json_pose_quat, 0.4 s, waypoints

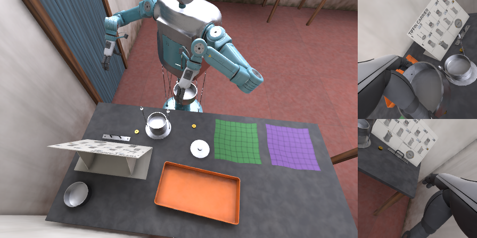R 420 -268 221, 1 -1 -100, 94 35 0, 96, tips 15 -33 110, 21 125 110, 4 127 111. L 372 299 332, -10 -4 -99, -96 -27 11, 96, tips 15 18 120, 21 -112 120, 4 -108 125. Base. Camera 800 627 965, -39 -33 -86, -66 75 2
{"right": {"position": [0.420, -0.268, 0.221], "rotation": [0.005, 0.572, 0.820, -0.002], "gripper": 0.096, "thumb": [0.015, -0.033, 0.110], "index": [0.021, 0.125, 0.110], "middle": [0.004, 0.127, 0.111]}, "left": {"position": [0.372, 0.299, 0.332], "rotation": [0.047, 0.797, -0.602, -0.028], "gripper": 0.096, "thumb": [0.015, 0.018, 0.120], "index": [0.021, -0.112, 0.120], "middle": [0.004, -0.108, 0.125]}, "base": [0.000, 0.000, 0.000]}

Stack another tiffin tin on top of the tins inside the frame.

{"right": {"position": [0.421, -0.269, 0.220], "rotation": [0.004, 0.572, 0.820, -0.002], "thumb": [0.015, -0.032, 0.110], "index": [0.021, 0.126, 0.110], "middle": [0.004, 0.126, 0.112]}, "left": {"position": [0.373, 0.298, 0.332], "rotation": [0.048, 0.797, -0.602, -0.030], "thumb": [0.015, 0.014, 0.121], "index": [0.021, -0.108, 0.121], "middle": [0.004, -0.100, 0.126]}, "base": [0.001, 0.000, 0.000]}
